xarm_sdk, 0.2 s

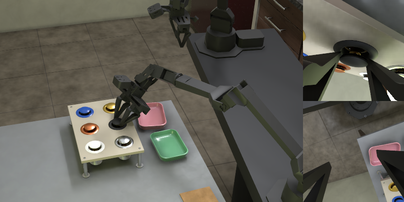R 316 -155 256, 0 -1 -100, -2 100 -1, 66. L 560 69 93, 63 24 -74, -35 94 0, 37. Camera 671 1409 1131, -13 -80 -58, -99 15 1
right.set_servo_cartesian([316.1, -155.2, 256.5, -179.2, 0.2, -178.7])
right.set_gripper_position(850)
left.set_servo_cartesian([560.1, 69.4, 92.8, -179.9, 42.2, -159.2])
left.set_gripper_position(476)

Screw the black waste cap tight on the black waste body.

right.set_servo_cartesian([316.4, -155.3, 256.4, -179.2, 0.3, -178.7])
left.set_servo_cartesian([560.9, 70.1, 93.3, -181.3, 33.9, -167.6])
left.set_gripper_position(347)
